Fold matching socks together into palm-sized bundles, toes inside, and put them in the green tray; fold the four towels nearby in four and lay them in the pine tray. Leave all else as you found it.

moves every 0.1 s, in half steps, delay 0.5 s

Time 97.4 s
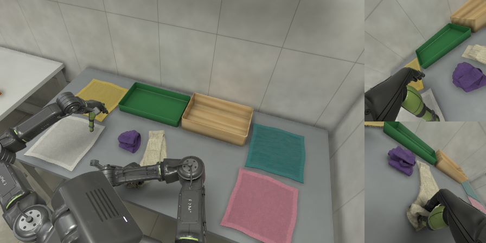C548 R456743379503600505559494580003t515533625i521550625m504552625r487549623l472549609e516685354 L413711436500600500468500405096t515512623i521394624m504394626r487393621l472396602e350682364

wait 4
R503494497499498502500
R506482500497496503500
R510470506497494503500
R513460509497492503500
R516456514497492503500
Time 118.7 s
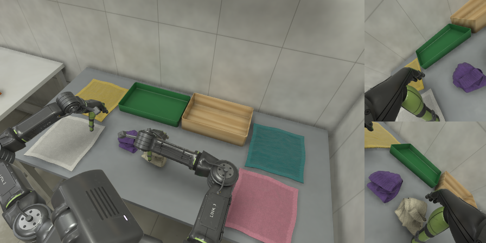C548 R478725409501600502527498596096t515488623i521606624m504606625r488606621l472604602e541681349 L413711436500600500468500405096t515512623i521394624m504394626r487393621l472396602e349681364

R493522521
R493530519
R493534512
R495540505502500499500
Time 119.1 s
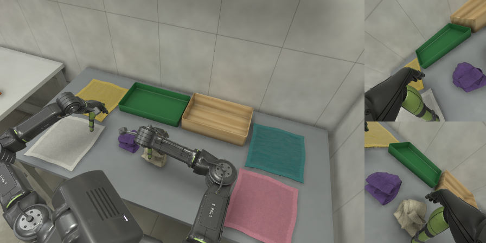C548 R478724410500600500528500596096t515488623i521606624m504606625r488606621l472604602e540681349 L413711436500600500468500405096t515512623i521394624m504394626r487393621l472396602e349682364

R498540501
R499538498502500501500
R501534498
R501528498502500499500
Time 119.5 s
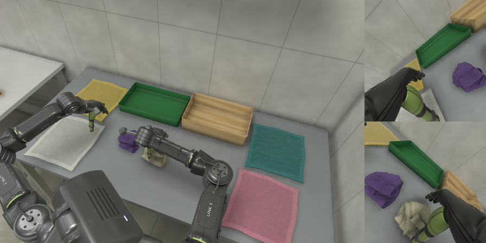C548 R477729414500600499528500596096t515488623i521606624m504606625r488606621l472604602e537684350 L413711436500600500468500405096t515512623i521394624m504394626r487393621l472396602e350682364

R501520498e496506501
R501510498
hold
hold
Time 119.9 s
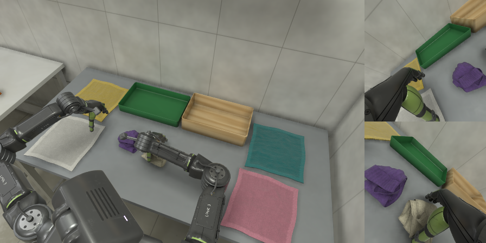C548 R476738414500600501528499596096t515488623i521606624m504606625r488606621l472604602e536689350 L413711436500600500468500405096t515512623i521394624m504394626r487393621l472396602e350682364

hold
hold
hold
hold
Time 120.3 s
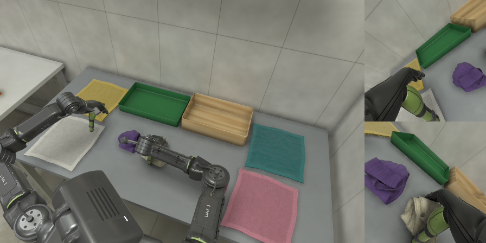C548 R476742414501600501528499596096t515488623i521606624m504606625r488606621l472604602e536691350 L413711436500600500468500405096t515512623i521394624m504394626r487393621l472396602e350682364

hold
Rt500511501i500489501m500488500r500488500l501491505
Ri500488501
Rt500514501i500487500m500488500r500488500l501491504
Rt500512500i500489500m500488500r500488500l500492503
Ri500495500m500493500r500493500l500493502
Rt501514500i500493500r500494500l500494502
Rt502527497i500486499m500493499r500494500l500494501
Rt502535493i500480498m500490498r500494500l500495500
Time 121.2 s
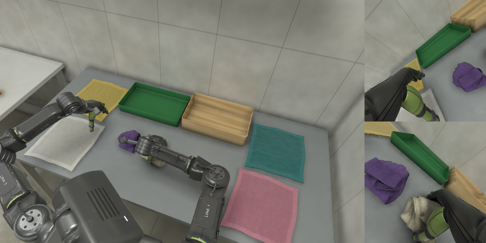C548 R476742414501600501528499596082t515498624i521594626m504596625r488596621l472596606e536691350 L413711436500600500468500405096t515512623i521394624m504394626r487393621l472396602e350682364

Ri500482498m500488499r500491500l500492500
Rt500512497i500488498m500489499r500488500l500489500
Rt500500501i500493499m500492500r500488500l500489500
Rt500496502i500495500r500490500l500490500
